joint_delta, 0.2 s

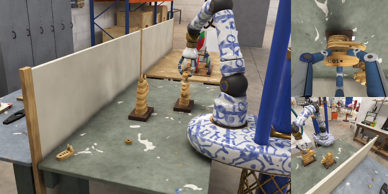R joints 47 19 -15 101 8 59 -124, 300 -378 216, 5 -1 -100, 51 86 2, 48, tips 0 -32 146, 27 16 146, -29 17 148. Torso joints 577. Base. Camera 113 1154 627, 26 -90 -35, -96 -28 3

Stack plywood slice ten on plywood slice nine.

R499500500503500498501485t500507498i493501498m514490495 B500500500
